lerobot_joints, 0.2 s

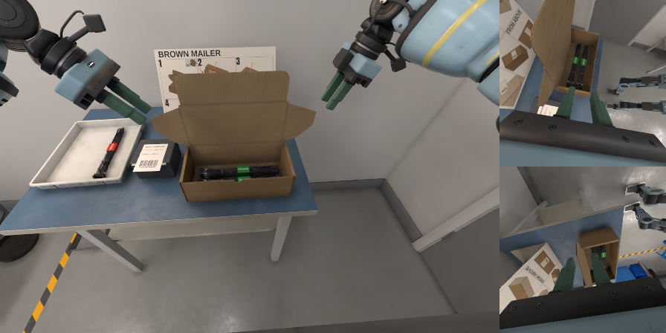R joints 124 29 -90 48 -68 91 -70, 662 -241 240, -1 36 -93, -100 -1 1, 30. L joints 109 44 -62 81 111 -88 -50, 579 198 278, 0 -62 -78, -100 0 0, 29. Torso joints 403. Base. Camera 194 -4 526, 66 -4 -75, -6 -100 0
{"right_j1.pos": 124.4, "right_j2.pos": 29.3, "right_j3.pos": -89.7, "right_j4.pos": 48.5, "right_j5.pos": -67.7, "right_j6.pos": 90.7, "right_j7.pos": -69.5, "right_grip.pos": 27, "left_j1.pos": 109.3, "left_j2.pos": 43.7, "left_j3.pos": -62.0, "left_j4.pos": 80.7, "left_j5.pos": 111.3, "left_j6.pos": -87.9, "left_j7.pos": -50.5, "left_grip.pos": 27, "t1.pos": 403.3, "forward.pos": 0.0, "left.pos": 0.0, "turn_left.pos": 0.0}

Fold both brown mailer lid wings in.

{"right_j1.pos": 121.6, "right_j2.pos": 26.7, "right_j3.pos": -88.0, "right_j4.pos": 43.8, "right_j5.pos": -66.1, "right_j6.pos": 88.6, "right_j7.pos": -72.1, "right_grip.pos": 27, "left_j1.pos": 109.9, "left_j2.pos": 39.9, "left_j3.pos": -62.0, "left_j4.pos": 66.5, "left_j5.pos": 109.7, "left_j6.pos": -91.6, "left_j7.pos": -60.6, "left_grip.pos": 27, "t1.pos": 403.4, "forward.pos": -0.1, "left.pos": -0.1, "turn_left.pos": 0.0}
